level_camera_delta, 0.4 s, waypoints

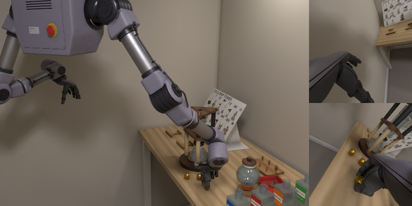R 217 690 1121, 0 100 0, -5 0 100, 21, tips 15 28 125, 22 63 126, 5 65 125, -11 40 66, -27 38 60. L -470 416 1558, 1 100 0, -47 0 -88, 96, tips 15 12 123, 26 -105 124, 5 -106 125, -16 -106 122, -40 -102 103. Base. Camera 706, 0 27 96, 100 1 0

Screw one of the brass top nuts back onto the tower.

R500500500500501500482t501517495i499491497m500493497r500500497l500500498 L500501500500499501500 B500500500
